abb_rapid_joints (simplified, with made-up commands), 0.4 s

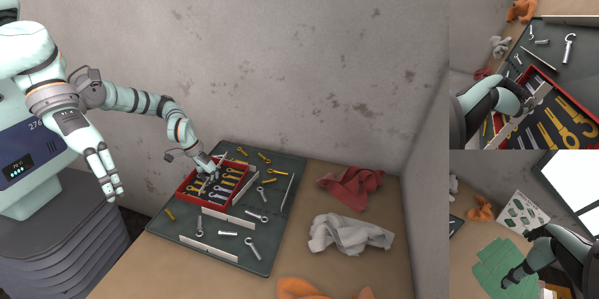R joints 140 57 -97 115 -119 109 -107, 436 -98 1183, 0 0 -100, 89 -45 0, 81, tips 13 -10 103, 18 89 104, 3 90 105. L joints 27 60 -28 126 71 -104 77, 428 277 865, -15 14 -98, -98 8 16, 0, tips 13 -32 104, 20 -44 105, 5 -44 105. Torso joints 243. Camera 734 -326 1439, -30 77 -56, 94 34 -4
T_ROB_R: MoveAbsJ [139.6,57.1,-96.6,115.1,-118.6,108.5,-106.9], v10, fine, tool0;
T_ROB_R: g_MoveTo 80.6;
T_ROB_R: Set_thumb [12.6,-10.3,103.3];
T_ROB_R: Set_index [17.8,89.0,104.3];
T_ROB_R: Set_middle [3.4,89.6,105.3];
T_ROB_L: MoveAbsJ [27.1,60.1,-28.2,126.0,71.2,-104.2,77.0], v10, fine, tool0;
T_ROB_L: g_MoveTo 0.0;
T_ROB_L: Set_thumb [12.8,-32.5,104.1];
T_ROB_L: Set_index [19.6,-44.2,105.2];
T_ROB_L: Set_middle [4.9,-44.2,104.5];
Set_torso [243.0];

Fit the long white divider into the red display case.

T_ROB_L: MoveAbsJ [25.6,60.1,-27.3,124.9,71.0,-101.0,74.7], v20, fine, tool0;
T_ROB_L: Set_thumb [13.4,-37.7,102.5];
T_ROB_L: Set_index [19.4,-42.2,104.5];
T_ROB_L: Set_middle [4.7,-41.6,103.1];
